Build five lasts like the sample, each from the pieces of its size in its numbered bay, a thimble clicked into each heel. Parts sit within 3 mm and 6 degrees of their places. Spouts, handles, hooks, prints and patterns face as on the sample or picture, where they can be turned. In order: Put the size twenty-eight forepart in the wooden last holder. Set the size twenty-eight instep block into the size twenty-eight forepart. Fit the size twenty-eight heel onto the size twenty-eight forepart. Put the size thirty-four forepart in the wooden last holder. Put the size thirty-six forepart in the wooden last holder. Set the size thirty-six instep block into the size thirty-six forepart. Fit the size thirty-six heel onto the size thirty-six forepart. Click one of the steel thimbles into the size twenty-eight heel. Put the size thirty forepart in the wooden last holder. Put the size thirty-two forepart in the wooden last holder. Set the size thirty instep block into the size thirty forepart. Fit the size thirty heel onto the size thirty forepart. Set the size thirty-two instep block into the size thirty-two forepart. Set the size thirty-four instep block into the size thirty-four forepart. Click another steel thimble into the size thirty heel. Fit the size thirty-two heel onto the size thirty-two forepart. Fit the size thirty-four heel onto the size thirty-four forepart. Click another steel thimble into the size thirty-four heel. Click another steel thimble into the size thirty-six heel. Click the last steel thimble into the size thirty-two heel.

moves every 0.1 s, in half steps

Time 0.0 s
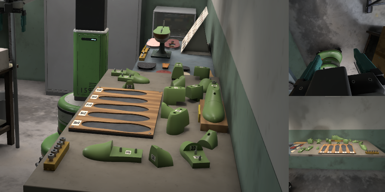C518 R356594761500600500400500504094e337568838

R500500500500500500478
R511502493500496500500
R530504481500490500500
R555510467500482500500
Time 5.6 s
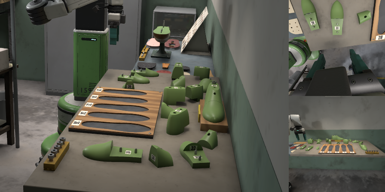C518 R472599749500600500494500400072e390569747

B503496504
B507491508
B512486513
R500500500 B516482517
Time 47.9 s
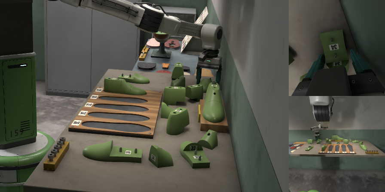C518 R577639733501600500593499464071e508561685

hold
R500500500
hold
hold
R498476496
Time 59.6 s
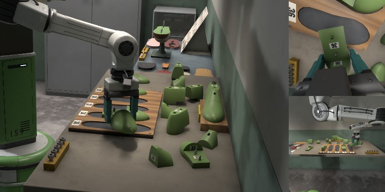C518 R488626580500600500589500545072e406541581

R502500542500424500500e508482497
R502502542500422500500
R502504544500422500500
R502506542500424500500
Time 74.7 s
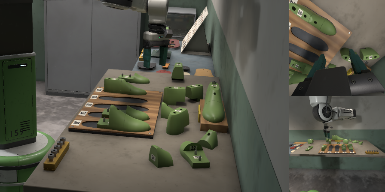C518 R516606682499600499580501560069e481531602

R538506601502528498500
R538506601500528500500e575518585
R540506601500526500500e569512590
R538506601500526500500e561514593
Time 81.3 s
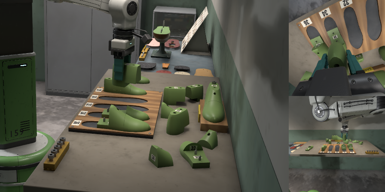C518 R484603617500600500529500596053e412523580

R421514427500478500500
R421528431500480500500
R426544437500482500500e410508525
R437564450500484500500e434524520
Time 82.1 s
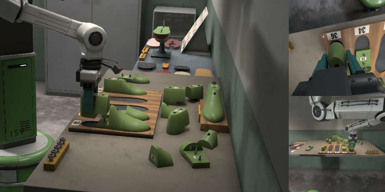C518 R462625598500600500511500599053e384533586

R500510500
hold
hold
R506508499
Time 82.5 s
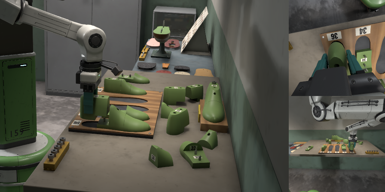C518 R463625598500600500510500599053e384534586

R510520499
R508524499
R504522500
R502522502
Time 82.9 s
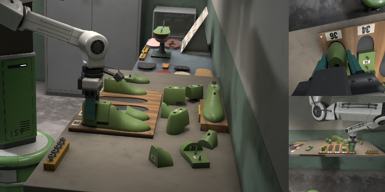C518 R464631598500600500510500599053e386538586

R502520500
R500512500
hold
R500502500
hold
R500504500500500500510
R500502500500500500509
R500500500
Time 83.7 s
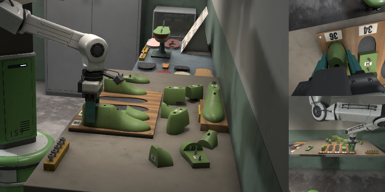C518 R464632598501600500510500599053e386540586

hold
hold
hold
hold
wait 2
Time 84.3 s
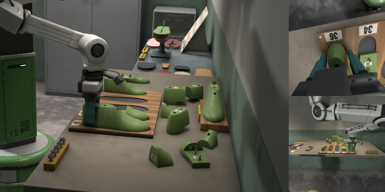C518 R464633598500600500510500599062e386540586

R500482500
R500462500
R500440500
R500430500
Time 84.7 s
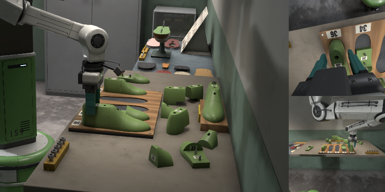C518 R464623598501600500510500599062e385535586

R500436500
R498450502
R498472500
R500490500
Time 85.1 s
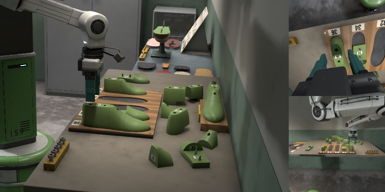C518 R464615598501600500510500599062e384526586

hold
hold
B501499500
B504493500
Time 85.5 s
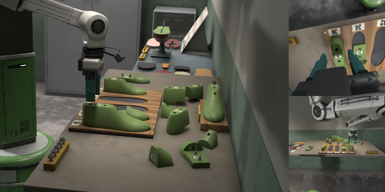C518 R464614598500600500510500599062e384526586

B510482500
B518470500
B524460500
B527453501
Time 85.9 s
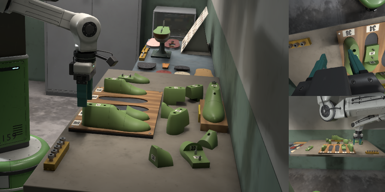C518 R458615582500600500510500599062e379526573

B529451501
B529452500
B526456500
B521464500
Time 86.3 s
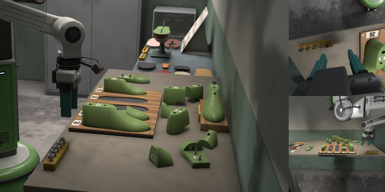C518 R450615560500600500510500599062e371526550

B514475500
B507488500
hold
hold
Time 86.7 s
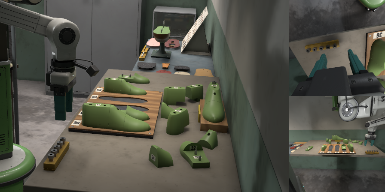C518 R448615555500600500510500599062e368526543

hold
R500502500500514500500
R500506500500530500466
R500510498500548500500
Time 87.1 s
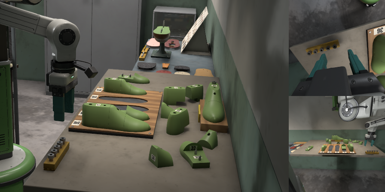C518 R448615555500600500525500597062e368527543

R498512496500560500500
R498514496500568500500
R500514498500570500500
R500516496500572500500
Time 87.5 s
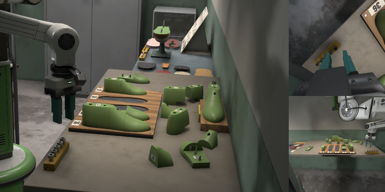C518 R448619554500600500568500573030e366534544

R500516496500572500500
R498516498500572500500
R498514498500572500500
R498514496500570500500
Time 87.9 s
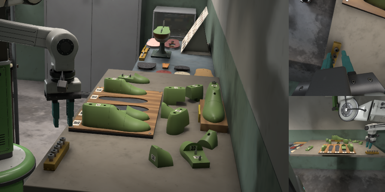C518 R448622553501600500594500534028e364543545

R500516498500566500500
R500514498500556500500
R500510498500542500500e500518504
R500504498500522500500
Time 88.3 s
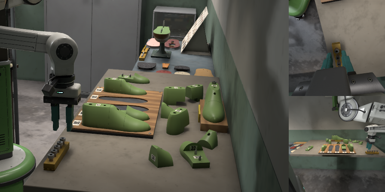C518 R448625553501600500600499491028e363549547

hold
hold
R498516502
R498530502
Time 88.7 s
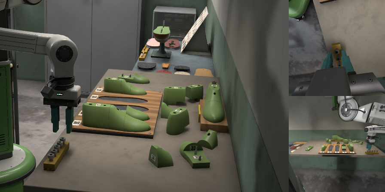C518 R448627553501600500600499490028e363550547

R500532500
R500528500500500502472
R500520500
R500512500
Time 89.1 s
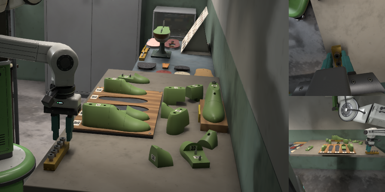C518 R448632553500600500600500490026e364554547

hold
hold
R500500500
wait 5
R500500502
hold
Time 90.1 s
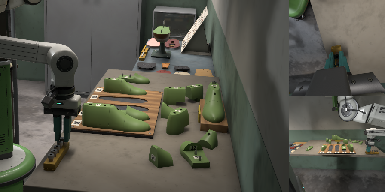C518 R448633553500600500600500490015e364554547

hold
hold
R500480502
R504454504
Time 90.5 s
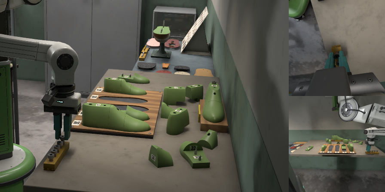C518 R448630553500600500600500490015e364554547

R513426511
R522412520
R536412535
R551420549
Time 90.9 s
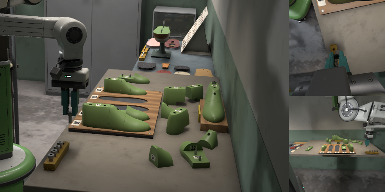C518 R454612559500600500600500490015e368545544

R560436561
R565452570e589476469
R568466578
R568478582
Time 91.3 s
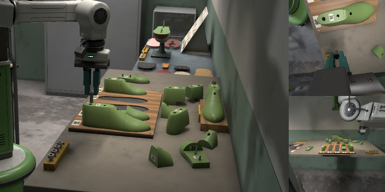C518 R468603574500600500600500490015e388540538

R565490586
R561498591
R555502593
R551504596
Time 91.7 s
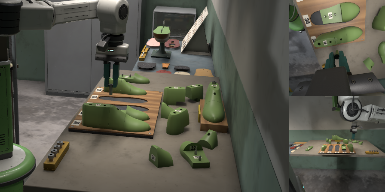C518 R480602594500600500600500490015e413542537

R546506600
R540508603e615510529
R532506603
R524506604
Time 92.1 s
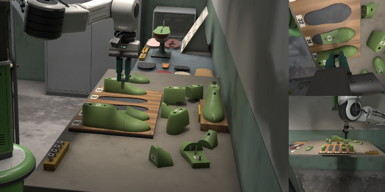C518 R488604616500600500600500490015e438545543

R516506607
R511508609
R502506608
R494506607
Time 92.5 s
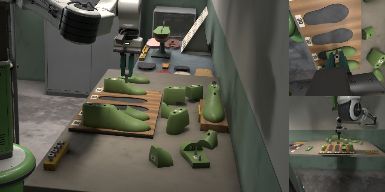C518 R489605639500600500600500490015e459549556

R486506608
R480506608
R474508605e571514586
R468508604e565514590
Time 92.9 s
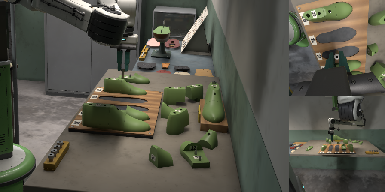C518 R485607662500600500600500490015e476553574

R464510602e557518595
R459512600e550522598
R453516595e540526601
R452522589e531526595
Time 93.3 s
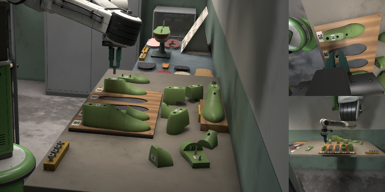C518 R475610683500600500600500490015e487557596

R462526568
R472528545
R486518523
R495506509
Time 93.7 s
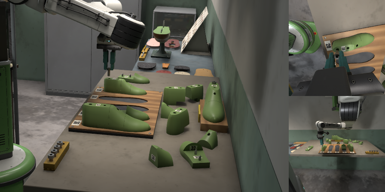C518 R470615692500600500600500490015e489562608

hold
hold
R502502498504500500500
R504504498506500499500
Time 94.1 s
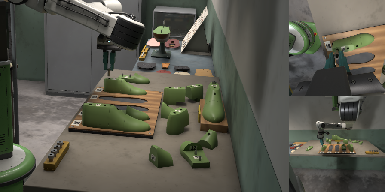C518 R471615691500600502600500490015e489562607

R504506498506500499500
R502508500
R500512500
R500516500
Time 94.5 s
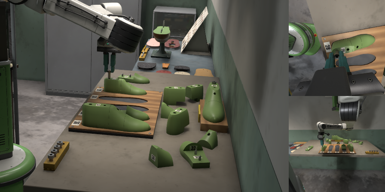C518 R471618691500600504600500490015e488564605

R500520500
R500524500
R500528502
R498528500
